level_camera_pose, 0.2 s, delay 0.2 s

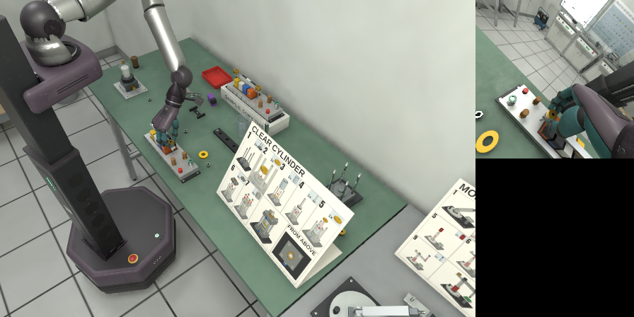R -246 915 890, 2 100 -3, -61 -2 -79, 16, tips 14 31 124, 24 62 126, 6 62 125, -10 43 56, -22 42 51. Base. Camera 1009, 0 75 66, 100 0 0
R438729472502600497439498421016t500500500i500500500m500500500r500500500l500500500 B500500500

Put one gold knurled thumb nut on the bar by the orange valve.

R438730473502600497438498421001t502515496i498491497m500494497l501499501
